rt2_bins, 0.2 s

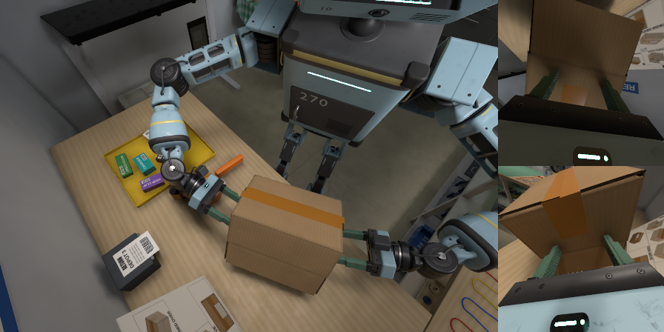R 519 -123 162, 3 96 -27, 90 9 43, 80. L 480 170 166, 22 -94 -27, 89 8 44, 81. Base. Camera 702 12 782, -47 -23 -85, -45 89 0

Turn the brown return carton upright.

0 126 129 128 148 73 133 69 128 128 128 120 72 119 69 128 128 128
